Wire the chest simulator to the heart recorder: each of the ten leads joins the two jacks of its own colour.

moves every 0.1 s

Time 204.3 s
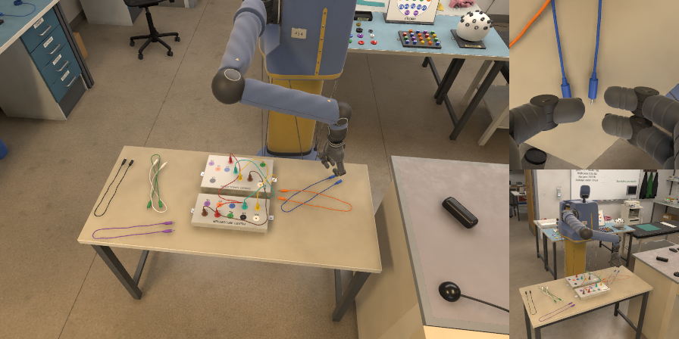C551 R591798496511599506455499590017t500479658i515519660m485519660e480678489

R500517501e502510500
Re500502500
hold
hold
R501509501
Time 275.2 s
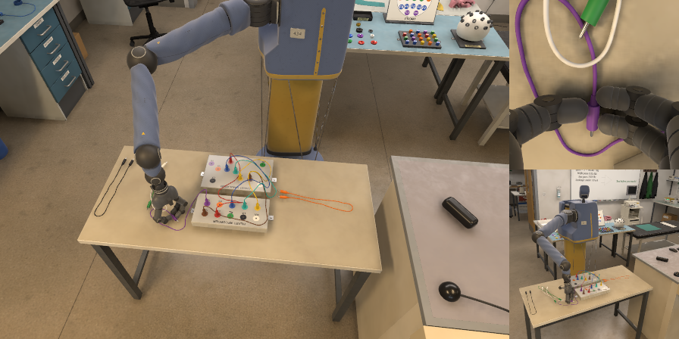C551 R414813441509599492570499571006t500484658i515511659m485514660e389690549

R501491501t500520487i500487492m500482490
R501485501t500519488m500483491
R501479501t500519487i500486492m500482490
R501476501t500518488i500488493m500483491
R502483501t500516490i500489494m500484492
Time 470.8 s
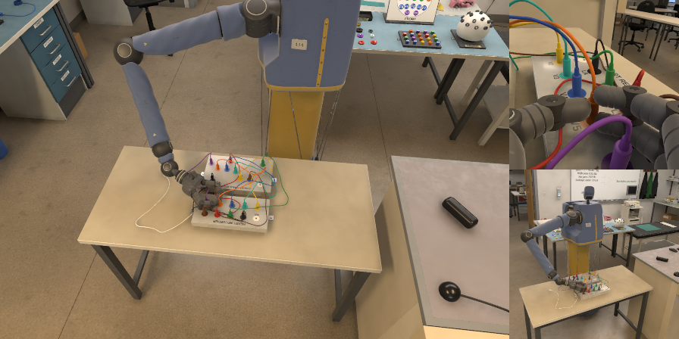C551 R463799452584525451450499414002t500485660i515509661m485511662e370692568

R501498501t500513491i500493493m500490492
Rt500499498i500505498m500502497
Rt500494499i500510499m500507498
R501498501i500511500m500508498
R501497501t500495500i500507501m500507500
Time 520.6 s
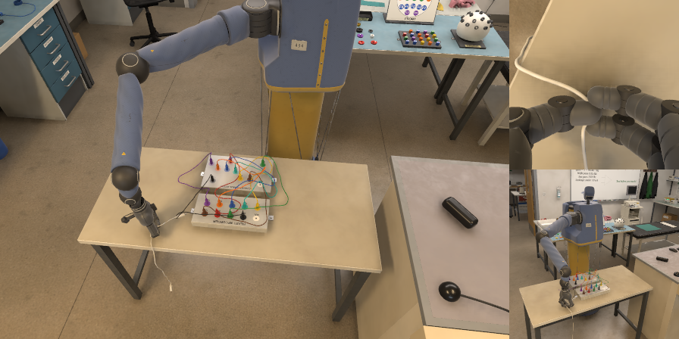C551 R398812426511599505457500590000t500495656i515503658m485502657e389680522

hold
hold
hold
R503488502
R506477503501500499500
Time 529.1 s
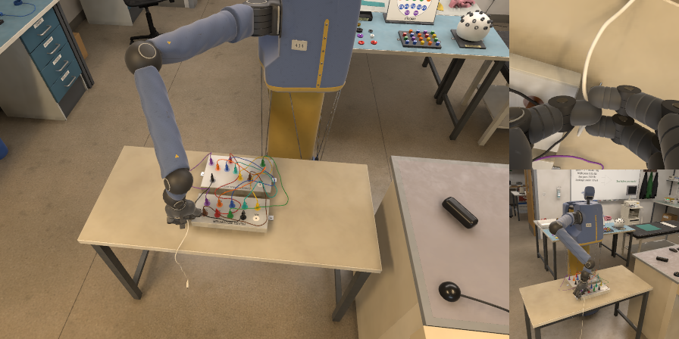C551 R431798430496597526401500484000t500496655i515503658m485502658e411656498

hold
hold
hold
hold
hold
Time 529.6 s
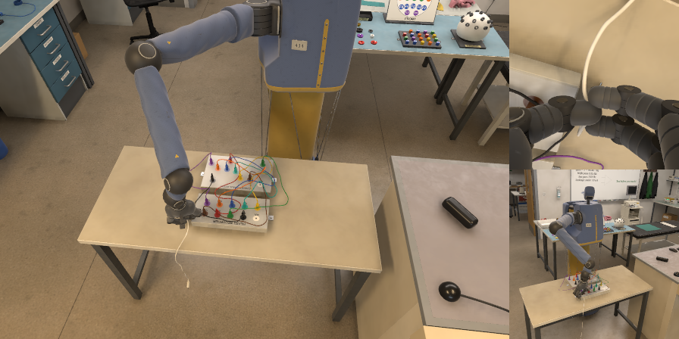C551 R431798430496597526401500484000t500496655i515503658m485502658e411656498

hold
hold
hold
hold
R495500501499510500500
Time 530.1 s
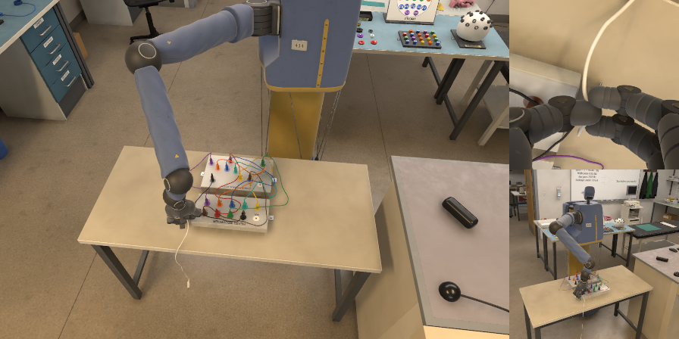C551 R431798430496597526401500485000t500496655i515503658m485502658e411656498

R489501501498521500500
R483503502497529500500
R482504502496533500500
R481504502496535500500
R482503502497535501500
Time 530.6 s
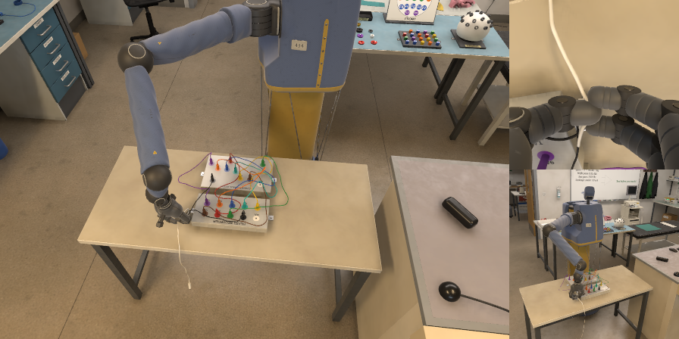C551 R423800430507598520406500534000t500496655i515503658m485502658e400662508

R482504503497535502500
R482504503497535502500
R481505504497534502500e482512522
R480505505497532502500
R478507508498530502500
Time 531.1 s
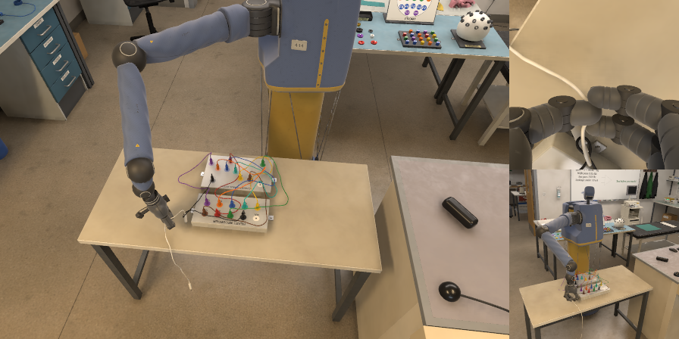C551 R411804431513599508449500586000t500496655i515503658m485502658e389668521

R475509510499528502500
R475509512499527502500
R477509515499527502500
R480508520499528501500
R484506524499529501500
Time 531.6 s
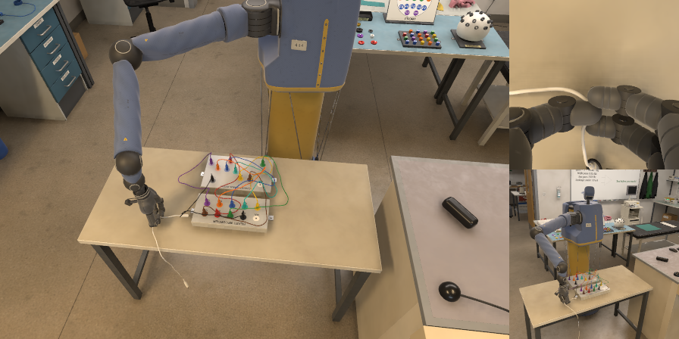C551 R400809437513599501492500600000t500496655i515503658m485502658e381674534

R492504527500531501500e485507531
R500502529500533500500e486503532
R506500530500534500500
R510498529499534500500
R515500528500535500500
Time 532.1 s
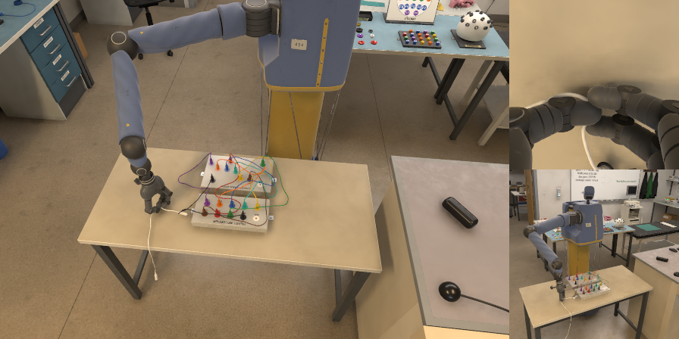C551 R400811453509599493555501583000t500496655i515503658m485502658e373676553

R518499525500534499500
R519498520500531499500
R517499516500526499500
R511498509500515499500
hold
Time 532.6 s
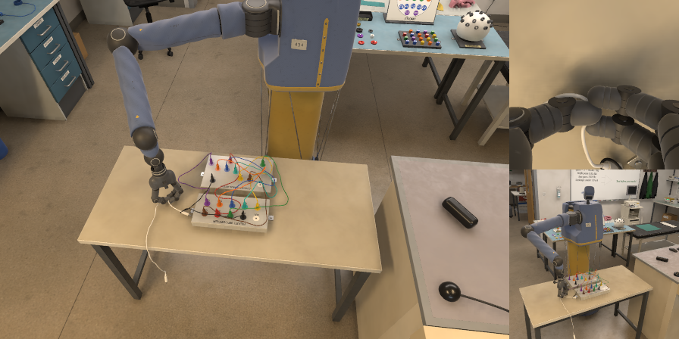C551 R407811461507599489585500552000t500496655i515503658m485502658e370677562

hold
R501499501500500500500
hold
R501498501
hold
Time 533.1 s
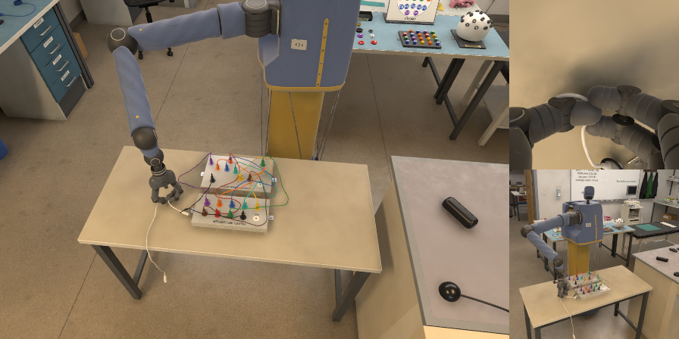C551 R407811461507599489585500552000t500496655i515503658m485502658e370677563

hold
hold
R500498500
hold
hold
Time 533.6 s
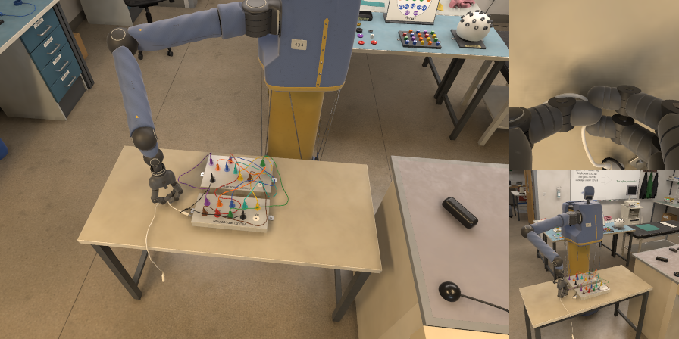C551 R407811461507599489585500552000t500496655i515503658m485502658e370677562

hold
hold
hold
hold
hold
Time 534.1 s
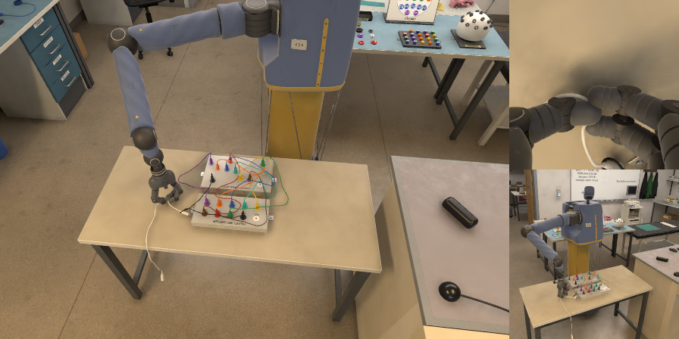C551 R407811461507599489585500552000t500496655i515503658m485502658e370677562

hold
hold
hold
hold
hold
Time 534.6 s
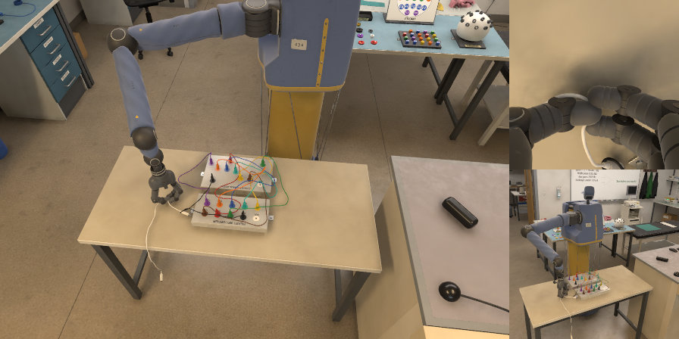C551 R407811461507599489585500552000t500496655i515503658m485502658e370677562

hold
hold
hold
hold
hold
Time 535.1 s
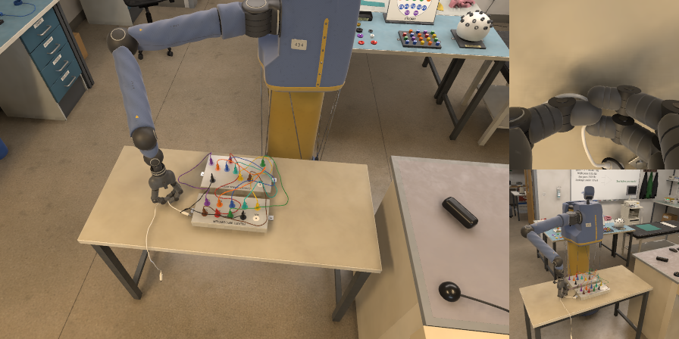C551 R407811461507599489585500552000t500496655i515503658m485502658e370677562

hold
hold
R503490500498504499500
R505481499495509498500
R506474498493512497500
R507472497492513496500
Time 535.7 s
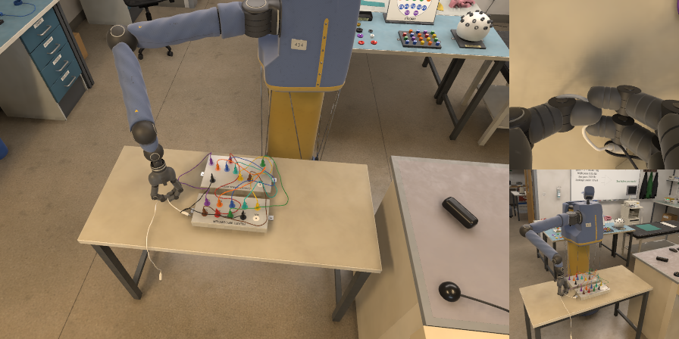C551 R408805460508598483590500543000t500496655i515503658m485502658e368676568

R509471495492514496500
R510473495492515497500
R512475493491520498500
R513479493491526499500
R517487494492528499500
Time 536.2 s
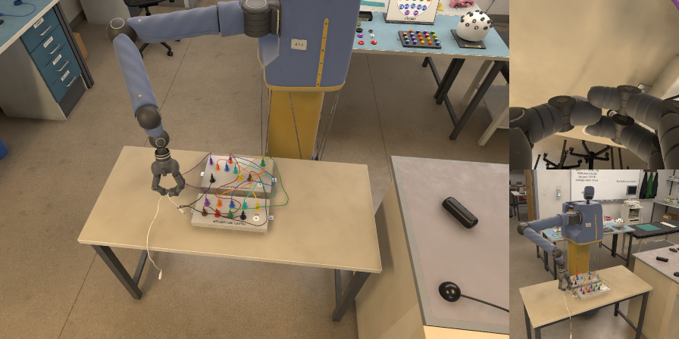C551 R413792456503594466599500510000t500496655i515503658m485502658e366675577

R518496495495526500500e503501484
R513508503503516500500e503501478
R506516510509506499500e505502478
R501522516511500498500e504503484
R501522517510498498500e504503486
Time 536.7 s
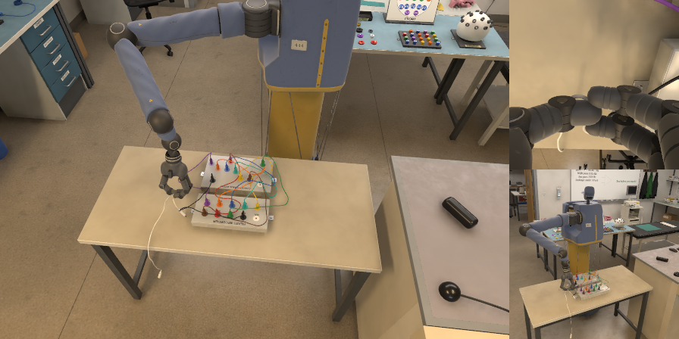C551 R418798459496596472599500486000t500496655i515503658m485502658e368676569

R501522517510497499500e503503486
R502521517509497499500
R501519515508498499500
R501515513506498500500
R501508508504499500500
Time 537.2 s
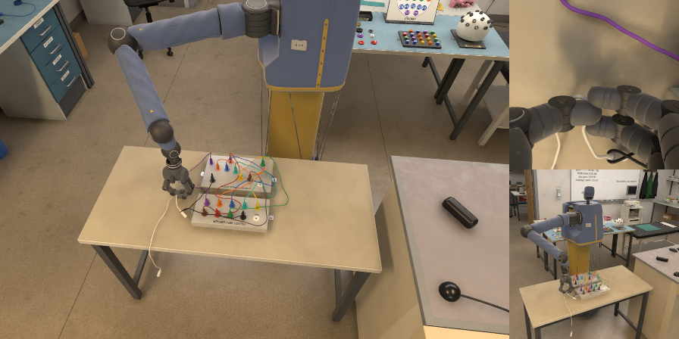C551 R418809467499599486599500490000t500496655i515503658m485502658e369677563

hold
hold
R501498501
hold
hold
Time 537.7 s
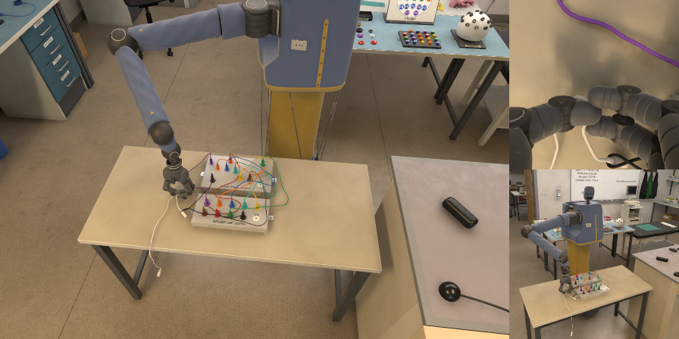C551 R418810467499599488600500490000t500496655i515503658m485502658e370678562

hold
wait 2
Rt500516488i500486491m500487491
Rt500505495i500496496m500498496
Rt500491501i500510501m500511501
Rt500484504i500515503m500517503
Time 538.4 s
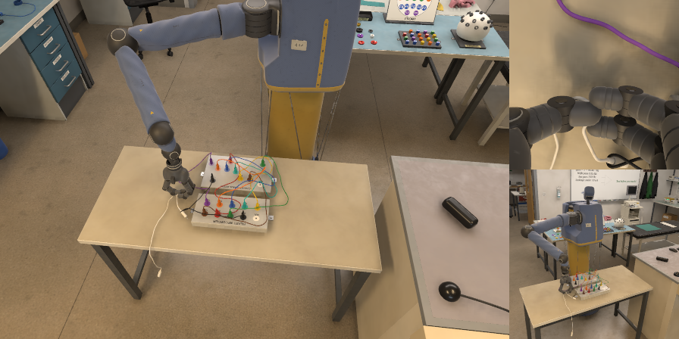C551 R418810467499599488600500490000t500493654i515507657m485506657e370678562

Rt500482505i500517504m500518504
Rt500486504i500510502m500510502
Rt500491501i500503500m500503500
Rt500495501
Rt500498500i500499500
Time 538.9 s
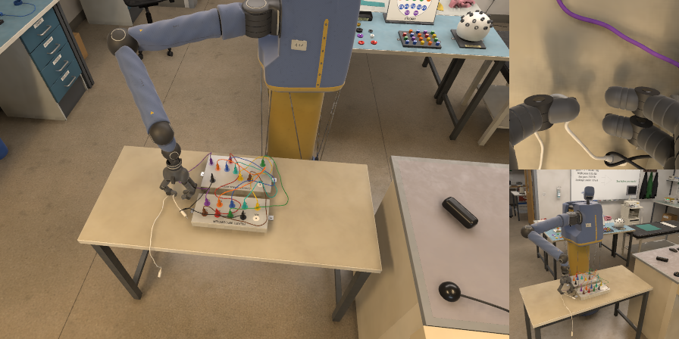C551 R418810467499599488600500490023t500474659i515519660m485519660e370678562

Rt500501500
Rt500502500
Rt500503500
Rt500504500
Rt500504499
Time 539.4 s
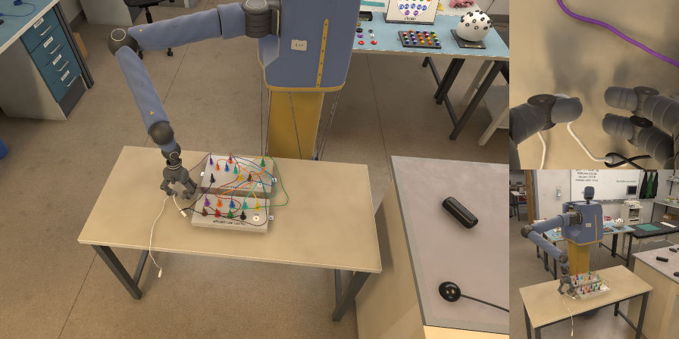C551 R418810467499599488600500490019t500478659i515519660m485519660e370678562

R501496501
R501490501
R498480498
R492469493
R487466481
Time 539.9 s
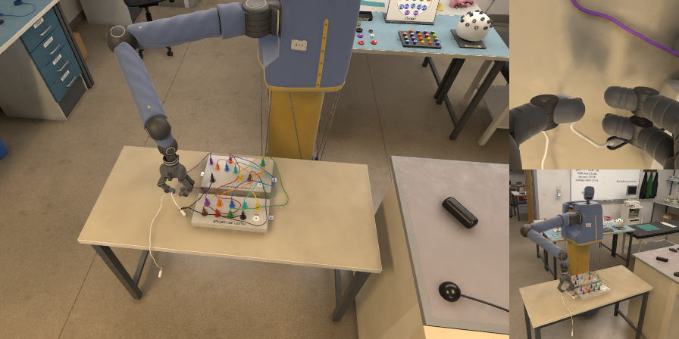C551 R416802466499599488600500490017t500480658i515519660m485519660e369676564

R481474462500502500500e506492478
R480486447500503500500
R479495440500504501500
R480501440500505501500
R480502440500506501500
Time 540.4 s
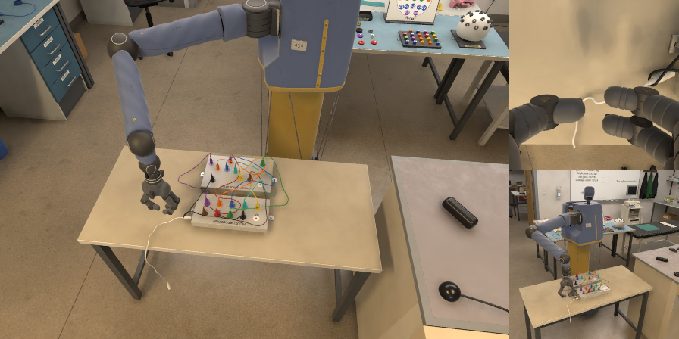C551 R405797436499599489599499483017t500480658i515519660m485519660e375674546

R480502442499505501500e524502449
R482502444499504501500
R484504451
R489511465
R493511481
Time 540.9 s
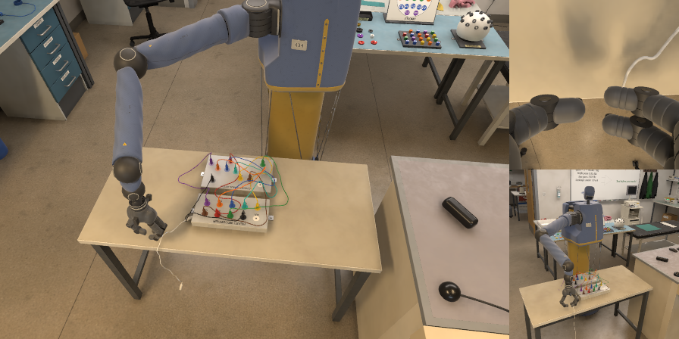C551 R396801411498599489598499479017t500480658i515519660m485519660e388676524

R497506494
R500500499
hold
hold
hold
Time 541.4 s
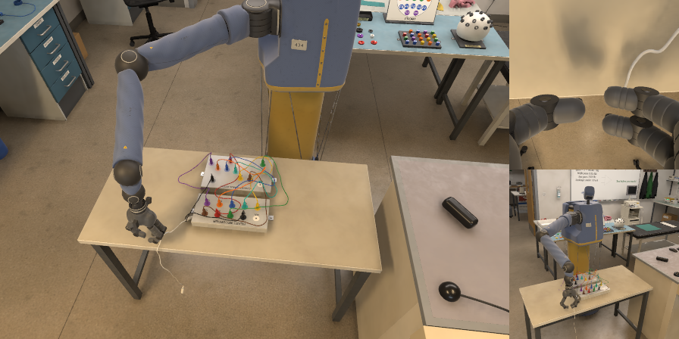C551 R396802410498599488598500479017t500480658i515519660m485519660e389677522

hold
hold
hold
hold
hold
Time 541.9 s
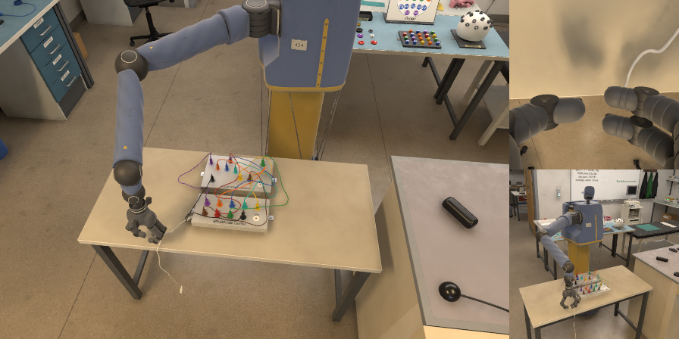C551 R396802410498599488598500479017t500480658i515519660m485519660e389677522

hold
hold
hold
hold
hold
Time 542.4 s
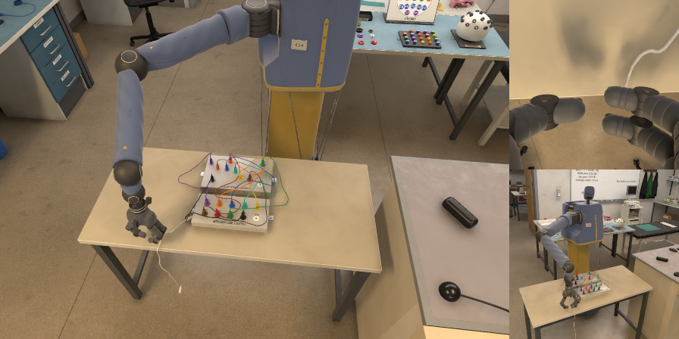C551 R396802410498599488598500479017t500480658i515519660m485519660e389677522

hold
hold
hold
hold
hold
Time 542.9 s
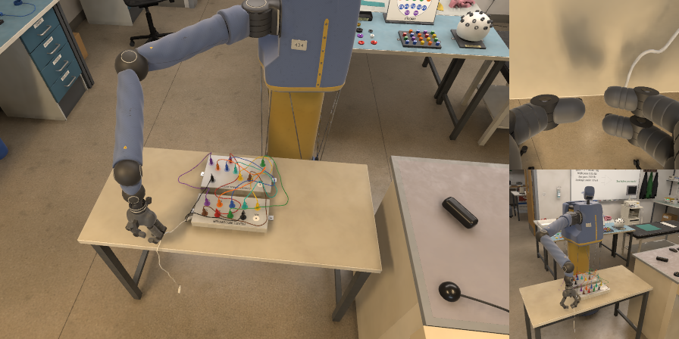C551 R396802410498599488598500479017t500480658i515519660m485519660e389677522

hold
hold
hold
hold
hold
